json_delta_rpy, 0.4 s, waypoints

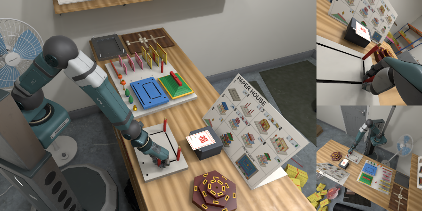R 133 -540 38, -3 2 -100, 14 -99 -2, 6, tips 15 36 124, 24 56 125, 7 58 125. Base. Camera -347 -732 928, 64 27 -72, 40 -92 1

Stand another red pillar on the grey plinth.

{"arm": {"position": {"x": -0.1, "y": 0.4, "z": -0.7}, "rotation": {"roll": 0.0, "pitch": 0.1, "yaw": 0.0}, "grip": 0.14, "thumb": {"thumb_x": 0.1, "thumb_y": -4.4, "thumb_z": 0.2}, "index": {"index_x": 0.2, "index_y": 4.7, "index_z": 0.3}, "middle": {"middle_x": 0.0, "middle_y": 4.5, "middle_z": 0.4}}, "base": {"forward": 0.3, "left": 0.0, "turn_left": 0.0}}
